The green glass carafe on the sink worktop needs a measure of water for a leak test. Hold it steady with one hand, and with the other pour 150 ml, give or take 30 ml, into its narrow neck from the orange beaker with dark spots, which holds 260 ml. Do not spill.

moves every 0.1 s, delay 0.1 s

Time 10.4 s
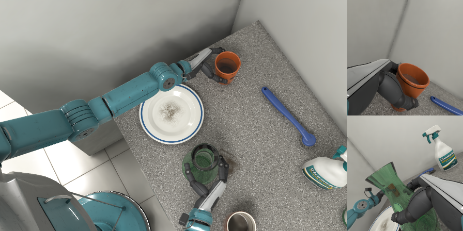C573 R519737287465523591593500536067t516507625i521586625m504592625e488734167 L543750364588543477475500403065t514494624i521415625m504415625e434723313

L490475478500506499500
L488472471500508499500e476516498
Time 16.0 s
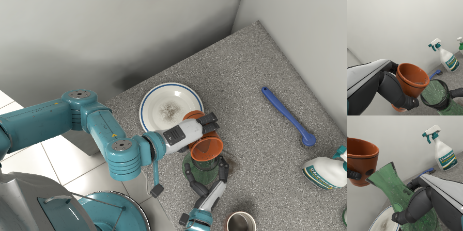C573 R520737287465523591593500536067t515507624i521586625m504592625e488734167 L517701298545588518428547450065t515495624i521415625m504415625e438715319

hold
hold
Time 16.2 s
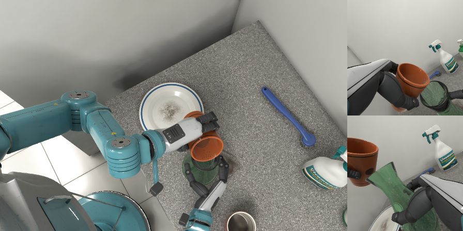C573 R520737287465523591593500536067t515507624i521586625m504592625e488734167 L517701298545588516428547448064t515495624i521415625m504415625e438716319

hold
hold
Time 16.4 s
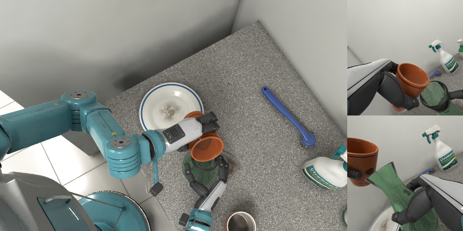C573 R520737287465523591593500536067t515507624i521586625m504592625e488734167 L517701298546588516428547449064t515495624i521415625m504415625e438716319

hold
hold
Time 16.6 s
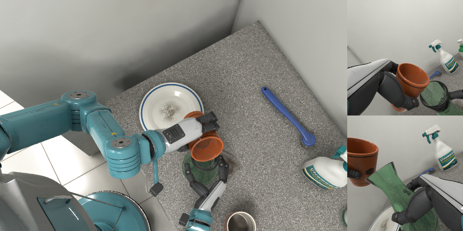C573 R520737287465523591593500536067t515507624i521586625m504592625e488734167 L517701298546588516428547449064t515495624i521415625m504415625e438716319

hold
hold
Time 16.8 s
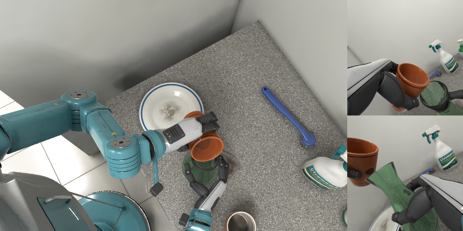C573 R520737287465523591593500536067t515507624i521586625m504592625e488734167 L517701298546588516428547449064t515495624i521415625m504415625e438716319

hold
hold
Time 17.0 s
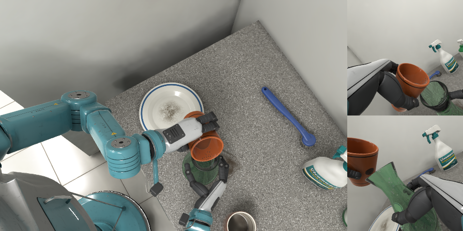C573 R520737287465523591593500536067t515507624i521586625m504592625e488734167 L517701298546588516428547449064t515495624i521415625m504415625e438716319

hold
L499499500496500499500
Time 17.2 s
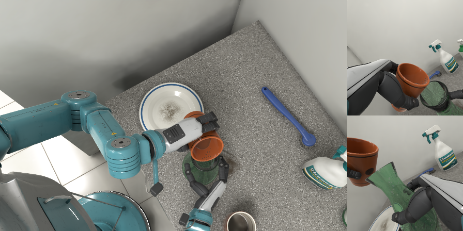C573 R520737287465523591593500536067t515507624i521586625m504592625e488734167 L517701298546588516428547449064t515495624i521415625m504415625e438716319

L499499501492500498500e496502502
L499499504486499496500e491503506
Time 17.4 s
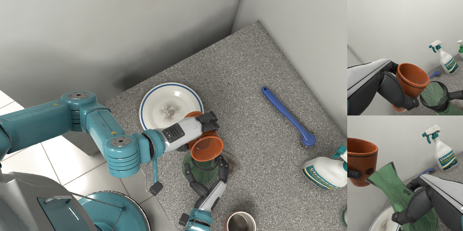C573 R520737287465523591593500536067t515507624i521586625m504592625e488734167 L517701298547588511429545446064t515495624i521415625m504415625e437716319

L498500507481499494500e486508505
L496504510478499493500e480515502
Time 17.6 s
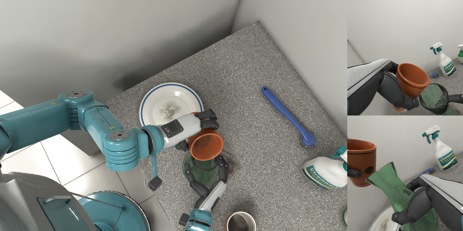C573 R520737287465523591593500536067t515507624i521586625m504592625e488734167 L517701299550586500431540440064t515495624i521415625m504415625e434718320

L496507512478500493500
L495509515478500493500
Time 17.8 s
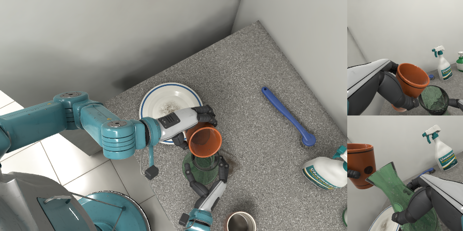C573 R520737287465523591593500536067t515507624i521586625m504592625e488734167 L517702300554584490433535435064t515495624i521415625m504415625e432720320

L496512518477500493500
L499513520478498493500
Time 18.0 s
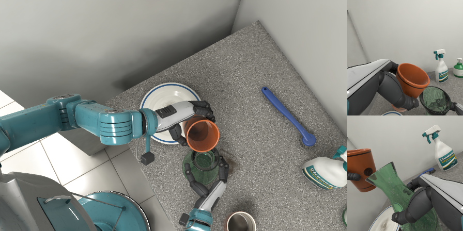C573 R520737287465523591593500536067t515507624i521586625m504592625e488734167 L516704303558578476434527430064t515495624i521415625m504415625e426724320

L503514522479496492500
L509517525479495491500
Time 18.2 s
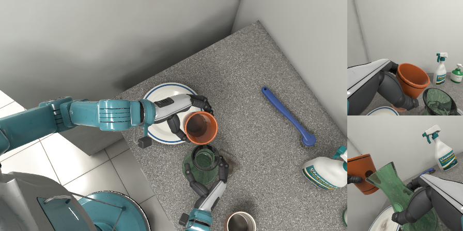C573 R520737287465523591593500536067t515507624i521586625m504592625e488734167 L516706307562570465436519425064t514495624i521415625m504415625e420727320

L513521529480494491500
L516525534481494491500
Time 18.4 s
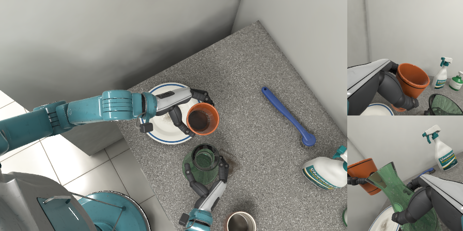C573 R520737287465523591593500536067t515507624i521586625m504592625e488734167 L519710312568560457440511421064t514494624i521415625m504415625e416731318

L518529537484493491500
L520531540490493494500e497502498
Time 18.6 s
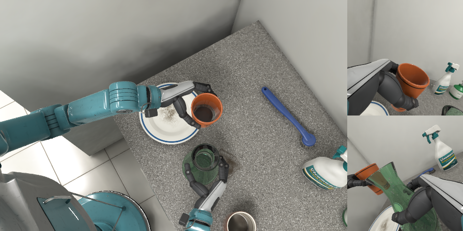C573 R520737287465523591593500536067t515507624i521586625m504592625e488734167 L522715319573550453444503417064t514494624i521415625m504415625e413733315

L520532541495492496500e504498502
L520531542499492498500
